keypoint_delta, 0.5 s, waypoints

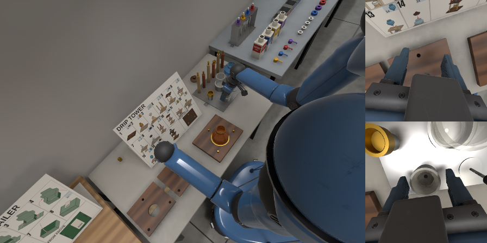R 139 948 708, -16 98 13, 63 0 77, 69. L -171 857 324, -12 94 32, 94 0 35, 61. Base. Camera 988, -11 86 49, 99 12 0

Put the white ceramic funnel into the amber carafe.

R499500501501499498501500498 L495500498498500500498500500 B500500500
